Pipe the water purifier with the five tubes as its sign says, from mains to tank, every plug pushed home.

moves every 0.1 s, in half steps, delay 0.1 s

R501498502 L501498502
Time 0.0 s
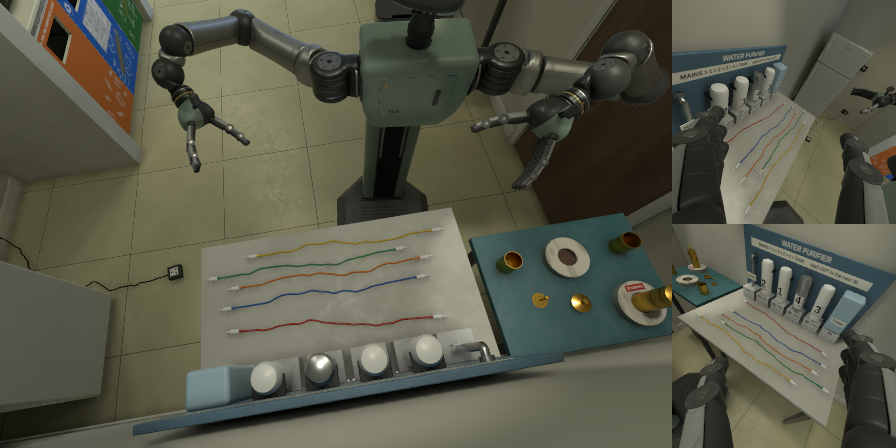C566 R415683382552547428430476433126t500425645i523574647m500574647r477574647e419678494 L580652354420536453442470575126t500576645i523426647m500426647r477426647e689674418

B500499505
B500497517
B500495533
B499492548
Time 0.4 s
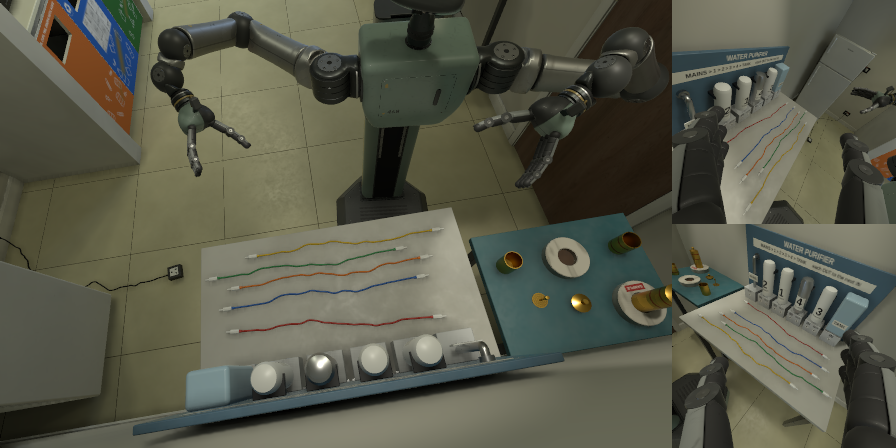C566 R417683378554547430432476431126t500425645i523574647m500574647r477574647e418678491 L583652355421536450439469573126t500576645i523426647m500426647r477426647e689674421

B499490559
B499489566
B500489568
B500489566
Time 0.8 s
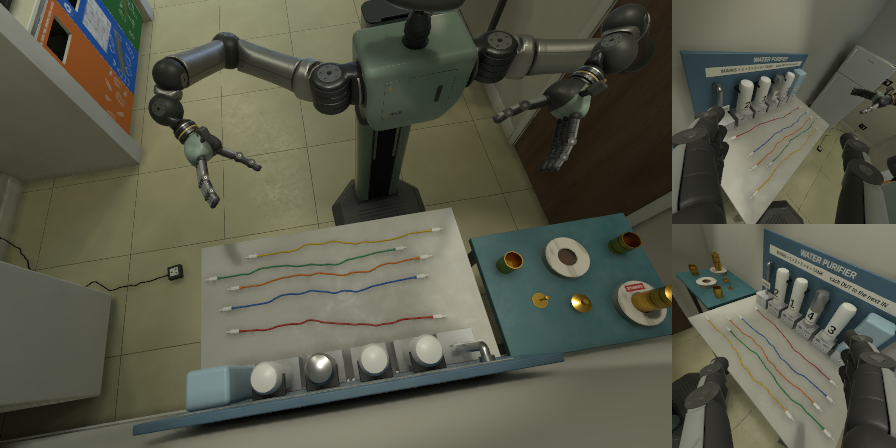C566 R430683356566547441446476420126t500425645i523574647m500574647r477574647e410678469 L597652363432536437427470561126t500576645i523426647m500426647r477426647e690674446

B499490560
B499492548
B500494534
L502500506 B500497517
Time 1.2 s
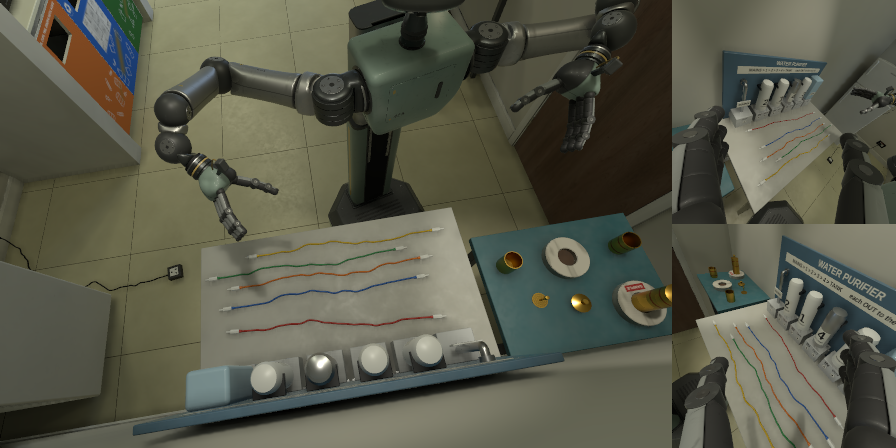C566 R445683338575547453460476412126t500425645i523574647m500574647r477574647e406678445 L608652373443536426418470548126t500576645i523426647m500426647r477426647e685674472

hold
hold
L501498504
R501498504
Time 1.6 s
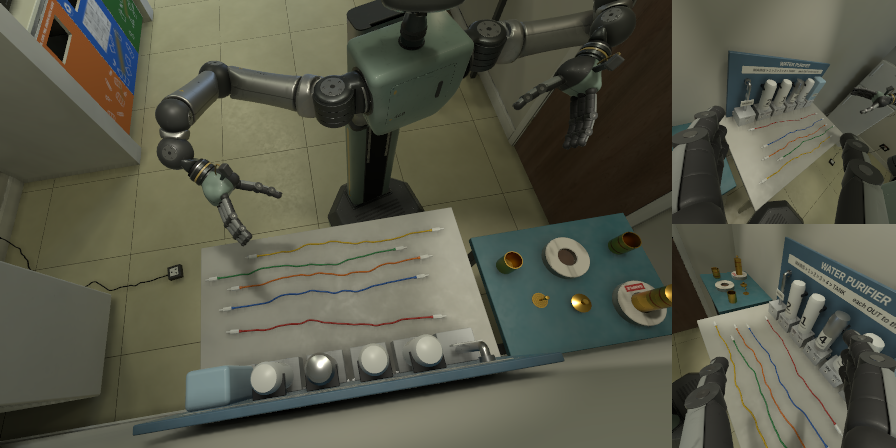C566 R447683336576547454461476411126t500425645i523574647m500574647r477574647e406678441 L610653374445536425417469547126t500576645i523426647m500426647r477426647e684674476

hold
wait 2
Ri500506498r500506498
Ri500516492r500516492
Ri500516492r500516492
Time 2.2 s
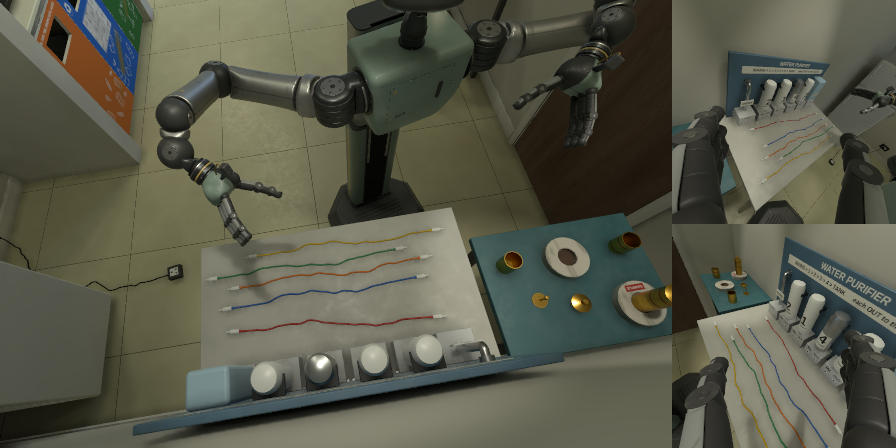C566 R447683336576547454461476411126t500425645i523577646m500574647r477577646e406678441 L610652374444536425417469547126t500576645i523426647m500426647r477426647e684674476

Ri500522486r500522486
hold
Ri500509493r500509493
Ri500504496r500504496
